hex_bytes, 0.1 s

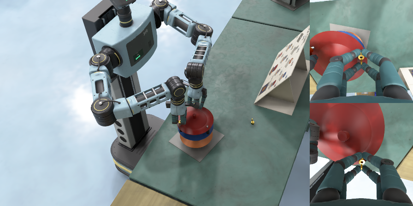R -52 1314 1055, 1 100 0, -18 0 -98, 0, tips 18 -4 131, 19 8 130, -19 7 130, -19 -7 130. L 31 1318 1145, 0 100 0, 55 0 83, 0, tips 19 7 131, 19 -8 131, -19 -6 130, -19 5 130. Base. Camera 2292, -9 74 66, 99 13 0

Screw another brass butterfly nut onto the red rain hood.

8048007F87FA7F592AFE980080080080080080080080080080080080080080080080180392AFFF800800800800800800800800800800800800800800800
